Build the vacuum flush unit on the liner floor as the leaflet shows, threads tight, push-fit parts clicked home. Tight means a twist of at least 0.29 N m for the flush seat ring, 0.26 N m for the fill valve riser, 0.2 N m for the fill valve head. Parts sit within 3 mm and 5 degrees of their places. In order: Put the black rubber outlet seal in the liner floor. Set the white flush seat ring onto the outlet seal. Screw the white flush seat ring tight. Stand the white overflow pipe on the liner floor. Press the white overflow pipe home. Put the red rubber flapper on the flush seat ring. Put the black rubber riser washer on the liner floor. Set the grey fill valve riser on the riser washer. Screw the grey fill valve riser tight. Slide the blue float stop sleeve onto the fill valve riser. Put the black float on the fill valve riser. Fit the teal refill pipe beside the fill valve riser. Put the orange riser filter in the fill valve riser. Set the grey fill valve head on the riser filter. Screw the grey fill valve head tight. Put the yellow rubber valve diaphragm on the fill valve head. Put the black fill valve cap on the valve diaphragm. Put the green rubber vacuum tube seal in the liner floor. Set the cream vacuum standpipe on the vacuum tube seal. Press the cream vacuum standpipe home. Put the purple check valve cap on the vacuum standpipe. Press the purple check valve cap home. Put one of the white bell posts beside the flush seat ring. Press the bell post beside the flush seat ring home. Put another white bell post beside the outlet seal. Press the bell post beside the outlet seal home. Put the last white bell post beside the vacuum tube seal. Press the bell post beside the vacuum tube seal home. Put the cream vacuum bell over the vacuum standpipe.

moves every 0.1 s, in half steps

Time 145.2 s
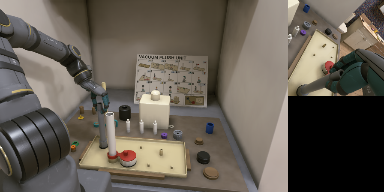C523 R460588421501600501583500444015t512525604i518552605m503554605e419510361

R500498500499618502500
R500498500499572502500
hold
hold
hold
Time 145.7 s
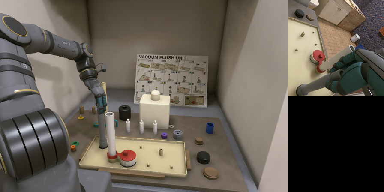C523 R460588421500600500553500415015t512526604i518553605m503554605e421518371

hold
R502498501500496500500t502509497i499495498m500496499
R503498500502486501500t501503499i500498499m500499499
R502498501502448501500t500499500i500501500m500501500
R502496501502402501500t500498500i500501500m500501500e481452435
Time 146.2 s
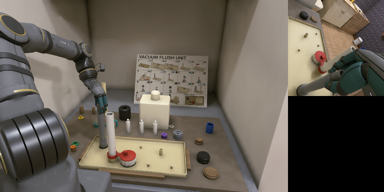C523 R460588421500600500562500422017t512524604i518554605m503555605e421517370

R500496500500364500500t500498500i500502500m500502500
R500498500500344497500t500498500i500502500m500503500e504418392
R497498500500336497500t500494500i500506500m500506500
R497500500500334497500t500488500i500511500m500510500e560412386
R497500500498332499500t500488500i500511500m500509500
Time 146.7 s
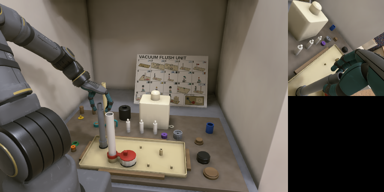C523 R461587421501600501600499509035t512515604i518563605m503564605e422503351

R496502499498332499500t500493500i499507500
R494504498499332502500e651438420
R493508496499334502500
R493508496499338502500
R494506495499346502500e729512455
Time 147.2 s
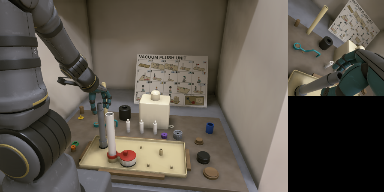C523 R460587421500600500549500587044t512511604i518567605m503568605e448491336

R495504496502380501500e700530468
R500504497503424500500
hold
hold
R500500503500496500500
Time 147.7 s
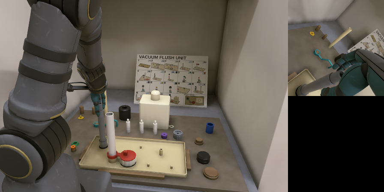C523 R459588421500600501498499600044t512511604i518567605m503568605e473495332

hold
Rm501500500
hold
R500498500
R480496502
R452492507
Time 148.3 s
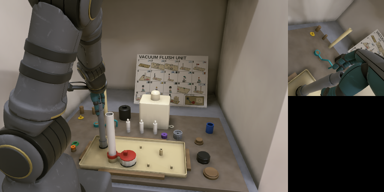C523 R458588421500600500498500600044t512511604i518567605m504568605e474495332

R436496512499502494500
R432504514497502487500
R439510514500504482500
R443512515499504479500
R448510516501504477500
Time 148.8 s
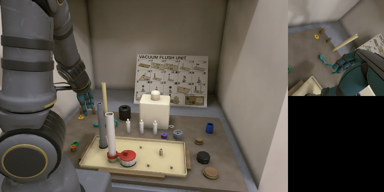C523 R447589423509600499500501600044t512511604i518567605m504568605e458492337

R449516518502506473500
R455538520501508462500
R469566519501510449500e546556633
R501596511500512438500e535576656
R538620498499512435500e517592656
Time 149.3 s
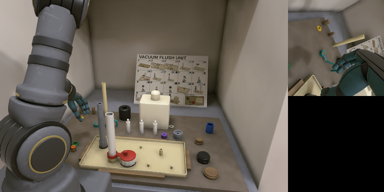C523 R442599426536593496507501600044t512511604i518567605m504568605e463498355

R572632482498512436500e504598640
R590634473497510443500
R583624472496508455500
R563602477497504466500t500504500i500496500m500496500
R538568485498498480500t500510500i500491500m500490500
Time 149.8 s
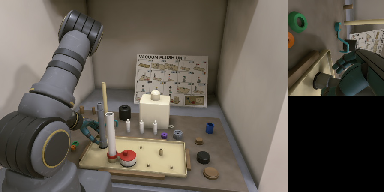C523 R457622422563577492513500599040t512513604i517565605m504565605e464516377

R518536491499494489500t500512500i500488500m500488500
Rt500511500i500488500m500488500
R504504498498498499500t501502499i500499499m500500499
Rt503520494i500489496m500494497
R504502498499504502500t505537483i499478490m500488494
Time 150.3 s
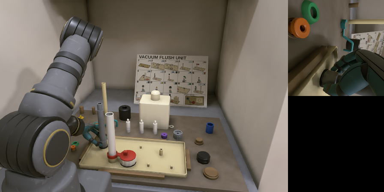C523 R458624421566575493511500599025t512520604i518557605m504558605e463520380

R503502500t506543477i499472487m500485493
R502502501500504500500
R502500501500504500500t506542477i500471487m501482493
hold
hold
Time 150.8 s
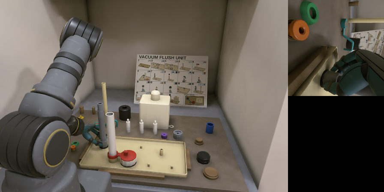C523 R458624421566575491513500599023t512521604i518556604m502558605e463520380

hold
R504500501500514500500
R507500504500530500500
R506500505500542500500
R506502505499550502500
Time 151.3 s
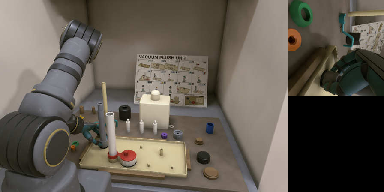C523 R458624421564575483526500596023t512521604i518555604m503558605e462522381

R507502504499552502500e500532518
R507502504499552502500
R507502504500552500500
R507502504500552500500
R509502502500552500500
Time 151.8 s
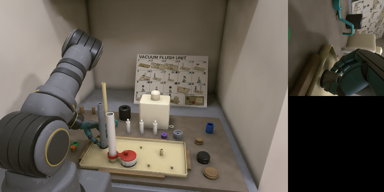C523 R459624422554575463556500583023t511521604i518555604m503558605e461527385

R509500502500552500500
R509500502499554502500
R509500502499552502500t508543476i499474488m501482492
R508500499499544502500
R507500498498534499500
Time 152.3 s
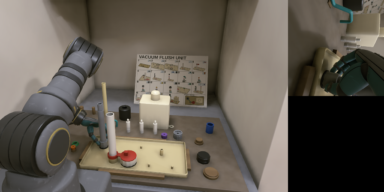C523 R459625422540576448579500562022t510521604i518554604m502557605e460532387

R506500499498526499500
R505500497500522500500
R501498498502496501500
Rt510544475
hold
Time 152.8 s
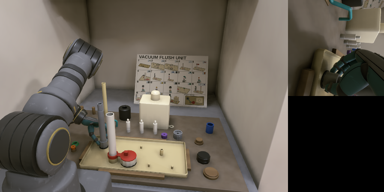C523 R459625422539576447581500559022t510520604i518554604m502557605e460534388

hold
hold
R504498498497516500500
R505498497497530500500
R505498497497530500500
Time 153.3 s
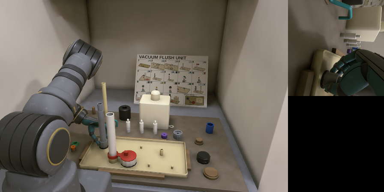C523 R459625422535575444584500554022t509520604i518554604m502557605e460534388

hold
hold
Rt511544474
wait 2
R503498497t506525492i499487496m501491497
R501500498499502502500t499500500i500499500m500499500
R501500498499500502500t500499500i500501500m500501500
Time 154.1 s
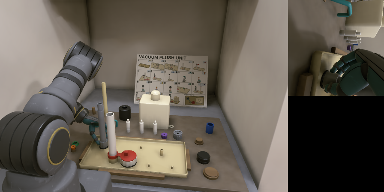C523 R459624422532575442587500549024t509519605i518554604m503558605e459536389

Rt500499500i500502500m499501500
Rt500499499i500502500m500502500
Rt500499499i500502500m500502500
Rt502492500i500510501m500509500
R500494503500500500500i499515500m501510500
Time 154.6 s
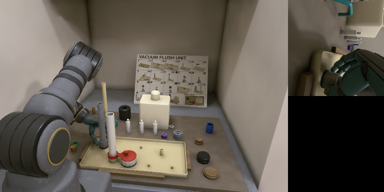C523 R459625422532575442587501549033t509515604i518559605m502562605e460536389

R492476516t503495500i499511500m501506500
R484456536i500503500m501501500
R486440558t501500500i500498500e486500501
R500432575e486506504
R533426579500494500500e501496498
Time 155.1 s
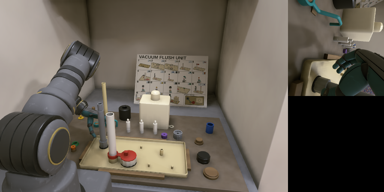C523 R457617429532575442587501549045t512510604i518568605m503568605e458535389

R568422571500486500500e519478490
R610420552500478500500e546450473
R642420532500472500500e567432457
R666428509500470500500e579420441
R678438494500470500500e581420430
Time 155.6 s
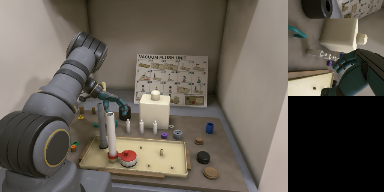C523 R473604439538575446581501558044t512510604i518568605m503568605e465527384

R685452483500470500500e578430427
R689466482500470500500e572446428
R690482486500470500500e568464437
R693496493500470500500e564484447
R691510501501472498500e565506462
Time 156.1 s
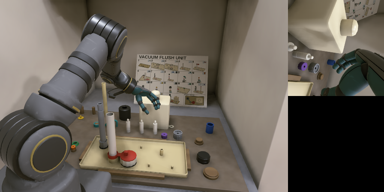C523 R508597437548575454569501573044t512510604i518568605m503568605e479518372

R690526511501472498500e566530477
R686540523502474501500
R681554535502474501500
R672568549500474500500
R659580558501474498500
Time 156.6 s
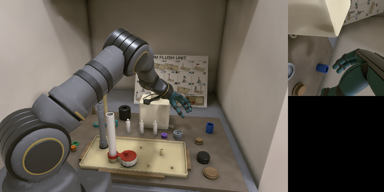C523 R546604442555576464554502584044t512510604i518568605m503568605e491528370

R635582556501474498500
R604574549501478498500
R567552532501484498500
hold
R514514509
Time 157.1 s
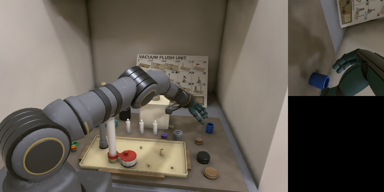C523 R566616451559575471543502590044t512510604i518567605m503568605e495550375

hold
hold
hold
R511514493503500500500
R523526488
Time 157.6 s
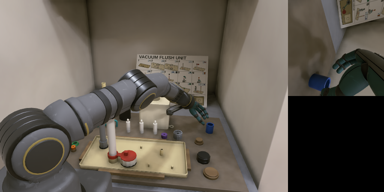C523 R566617451560575472542501591044t512510604i518567605m503568605e495551375

R532538483
R534538484t501503500i500497500m500497500
R525530489t501509500i500492500m500492500
Rt500512500i500489500m500488500
Rt500511500i500489500m500488500
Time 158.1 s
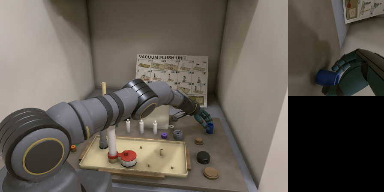C523 R572623449559575472542500591030t513518604i518560605m503560605e496558375

Rt500509500i500491500m500495500
Rt501503499i500501500m500499499
Rt501509498i500499499m500498498
Rt502513496i500495498m500496498
R500498500t501512497
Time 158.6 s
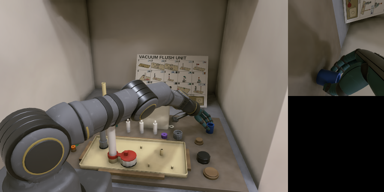C523 R572623448560575472542500591026t513520604i518558605m503559606e496558375

R500486500t501513497i500491498m501492498
R496472499
R474458494e511432483
R442448486
R403432477500504500500
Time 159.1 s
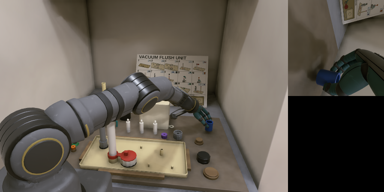C523 R569619448560575473542500591025t513520604i518557605m504558606e497550373

R373416468500508500500
R356402464500514500500
R347394462500518500500
R345390465500522500500e439382470
R345388465497526500500e435400472
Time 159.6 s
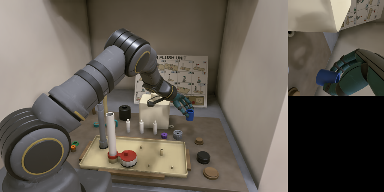C523 R544602442558576469549499587025t513520604i518557605m504558606e490523368

R343392467497530500500e434416477
R339396466497532500500e430430481
R333408464499532502500e430440484
R327420461499528502500e431448487
R321430459499526502500e432456488
